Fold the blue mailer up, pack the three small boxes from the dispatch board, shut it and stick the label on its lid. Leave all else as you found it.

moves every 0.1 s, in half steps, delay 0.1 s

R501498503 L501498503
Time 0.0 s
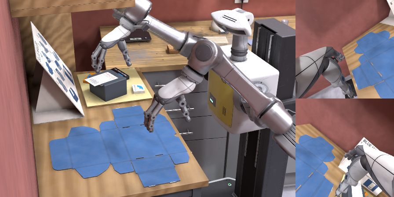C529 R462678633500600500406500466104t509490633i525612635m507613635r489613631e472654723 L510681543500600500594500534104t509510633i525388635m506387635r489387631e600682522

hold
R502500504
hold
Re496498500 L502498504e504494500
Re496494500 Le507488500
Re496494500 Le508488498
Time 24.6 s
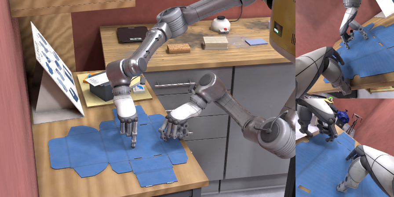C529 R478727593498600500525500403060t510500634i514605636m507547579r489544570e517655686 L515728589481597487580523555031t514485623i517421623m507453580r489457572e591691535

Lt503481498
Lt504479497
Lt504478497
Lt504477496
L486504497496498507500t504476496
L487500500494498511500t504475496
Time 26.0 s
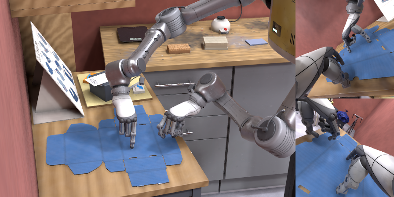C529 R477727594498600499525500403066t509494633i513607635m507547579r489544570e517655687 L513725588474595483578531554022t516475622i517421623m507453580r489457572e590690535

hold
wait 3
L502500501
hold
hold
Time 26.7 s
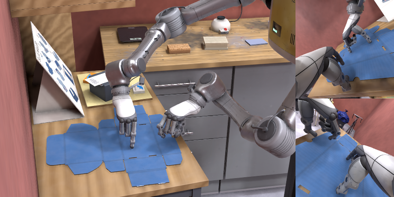C529 R477727594498600499525500403066t509494633i513607635m507547579r489544570e517655687 L513725588474595483578531554024t515477622i517421623m507453580r489457572e590690535

hold
R511520508 L503496515500502500500
R510508510 L506492531500506500500
R507494508 L505496541501518498500
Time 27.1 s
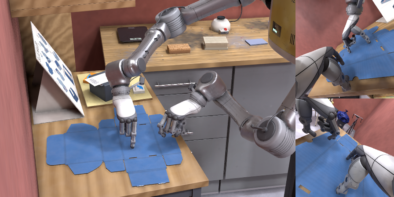C529 R478727594500600500525500403066t510495633i515607635m507547579r489544570e517655688 L513724593474595484580531551024t515477622i517421623m507453580r489457572e589691537

R502484508497504496500 L501504544499530497500
R493482508503512499500 L501508544501534498500e487484486
R486488509506518501500t500499500m500500502r500499502 L502506538501530498500e486482483
R489500503504512502500 L502504522503518499500
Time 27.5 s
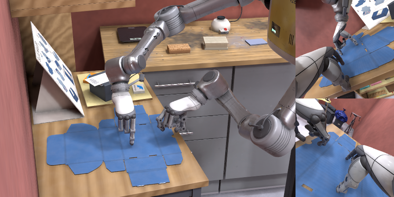C529 R476725596500600502516502401064t510496634i516606636m507547580r489543571e516653690 L513726602473596489590529532024t515477622i517421623m507453580r489457572e587688535

R497504501502504501500r500500501 L501502507502508501500
hold
L503500499500500500500
hold
hold
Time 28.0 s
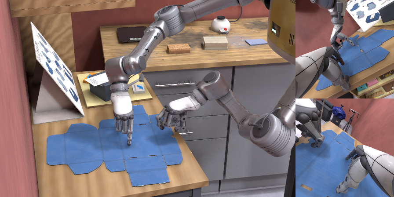C529 R476725596500600502516502401065t510496634i516606636m507547580r489544571e516653690 L513726602472596490590529531024t515477622i517421623m507453580r489457572e587688534

R503500499 L501498498
R503504499
R504508497
R503512499 L503500499
R504514500
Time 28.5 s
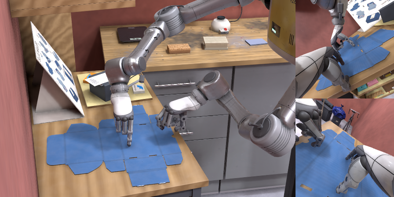C529 R476727595500600502516502401065t510496634i516606636m507547580r489544571e516654689 L513726602472596490590529531024t515477622i517421623m507453580r489457572e587688534

R504518502502502501500i500501499
R502524501
R502528501
R503528499i501499500
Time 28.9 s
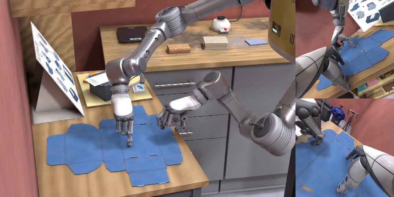C529 R476727596500600500515500401065t510495633i516607635m507547580r489544571e517655689 L513726602472596490590530531024t515477622i517421623m507453580r489457572e587688534

hold
Rt500501500
Rt500502501
Ri501500501
Rt501503501
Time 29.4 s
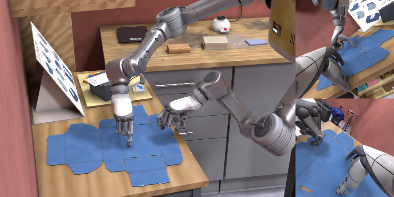C529 R476727595500600500515500401066t509494634i516606635m507547580r489544571e517655689 L513726602472596490590530531024t515477622i517421623m507453580r489457572e587688534

L499500497
L498500495
Rt501503500
hold
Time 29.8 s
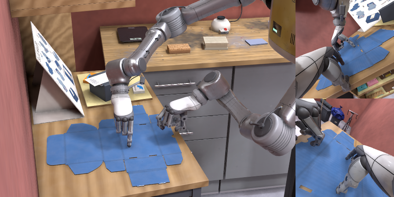C529 R476727595500600499515500401065t509495634i516606636m507547580r489544571e517655689 L513726601472596490590530531024t515477622i517421623m507453580r489457572e587688534

Ri500501500
Rt500504501
R504530500 L499502497
R503534499 L496508498
R502536501t501504501 L496512498
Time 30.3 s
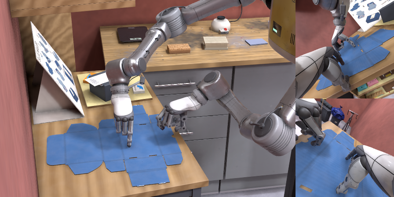C529 R476727595500600499515499401065t509495633i516606636m507547580r489544571e517655689 L513726602472596490590530531024t515477622i517421623m507453580r489457572e587688534

R502540501t501505501 L496514498
R502542501 L493510496
Ri501501499 L490506497
L488502496
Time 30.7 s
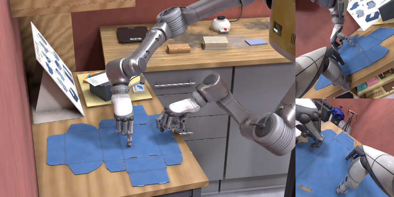C529 R476727595500600499515499401065t509495633i516606636m507547580r489544571e517656688 L512728602472596490590530531024t515477622i517421623m507453580r489457572e587688534

Rt501506501 L488500496
Ri500501500 L488500496
R504542502 L487502495
Rt501507501 L487502495
